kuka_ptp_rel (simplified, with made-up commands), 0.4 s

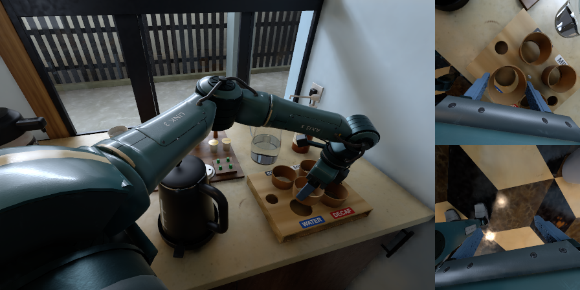R joints 3 36 -88 47 -159 13 -113, 91 -360 488, 0 -1 -100, 2 -100 1, 110. L joints 91 19 -105 70 -93 89 145, 549 151 986, -2 25 -97, 100 6 0, 74. Torso joints 481. Base. Head 44 37. Camera 92 60 1423, 58 56 -60, 69 -72 0

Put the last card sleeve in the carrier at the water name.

L: PTP_REL {A1 -3.58, A2 -0.81, A3 -1.38, A4 -1.63, A5 -2.28, A6 -3.38, A7 0.10}
L: GRIP(72.4)
